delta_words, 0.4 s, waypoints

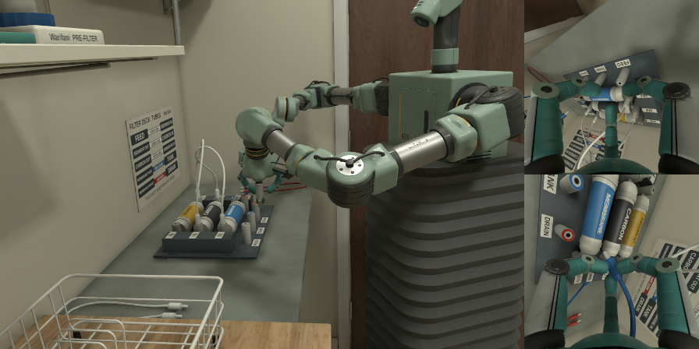R -77 371 1398, -59 78 -18, -79 -52 33, 12, tips 0 -13 132, 13 7 131, -13 6 131. L -23 378 1141, 2 90 43, -5 43 -90, 32, tips 0 24 133, 21 -13 132, -21 -13 133. Base. Camera 552, -2 27 96, 100 6 0

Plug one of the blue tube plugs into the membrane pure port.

R left 12 down 10 away 5 tipaway 15 ccw 15 tipleft 5 close 12t500509494i486493492m513493492 L right 0 tipaway 0t500500500i500500500m500500500 B500500500
